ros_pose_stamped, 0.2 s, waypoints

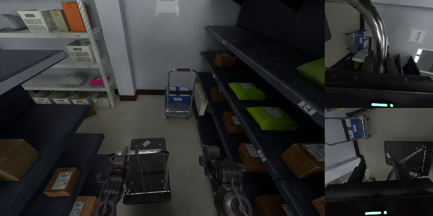R 452 -190 871, 70 0 -71, -71 0 -70, 60. L 517 188 797, 98 -2 -19, 19 1 98, 23. Base. Head 0 40. Camera 140 -1 1415, 76 0 -65, 0 -100 0
right_pose: {position: {x: 0.4521, y: -0.1898, z: 0.8708}, orientation: {x: -0.653, y: 0.655, z: -0.267, w: 0.270}}
right_gripper: {position: 0.0597}
left_pose: {position: {x: 0.5174, y: 0.1881, z: 0.7971}, orientation: {x: 0.546, y: 0.545, z: 0.443, w: 0.457}}
left_gripper: {position: 0.0227}
base: {forward: 0.0000, left: 0.0000, turn_left: 0.000}
head: {pan: -0.001, tilt: 0.702}

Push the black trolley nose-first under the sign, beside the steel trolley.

right_pose: {position: {x: 0.4509, y: -0.1892, z: 0.8716}, orientation: {x: -0.652, y: 0.654, z: -0.270, w: 0.272}}
left_pose: {position: {x: 0.5165, y: 0.1901, z: 0.7961}, orientation: {x: 0.549, y: 0.542, z: 0.447, w: 0.454}}
left_gripper: {position: 0.0000}
base: {forward: 0.0055, left: 0.0000, turn_left: -0.001}
head: {pan: -0.001, tilt: 0.694}
